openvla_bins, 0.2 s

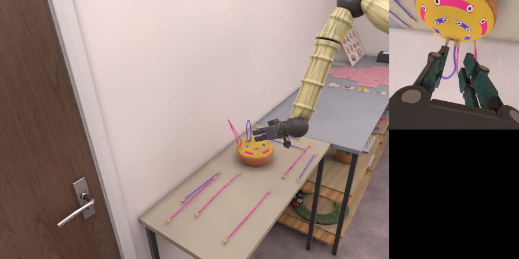R 297 22 1341, -40 15 90, -86 28 -43, 30. Base. Camera 847, -8 -88 -48

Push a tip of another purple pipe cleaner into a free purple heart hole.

137 111 117 109 136 148 90 128 128 128
